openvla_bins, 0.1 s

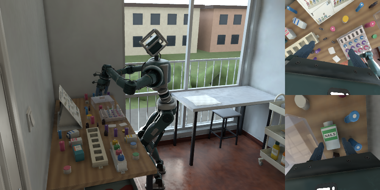R -450 7 2480, -18 95 27, -26 -31 91, 59. L -329 -12 1872, -26 92 29, 42 -17 89, 110. Base. Camera 853, 1 -95 -32

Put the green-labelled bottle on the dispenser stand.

127 133 129 128 128 128 138 128 128 128 128 128 128 255 128 128 128
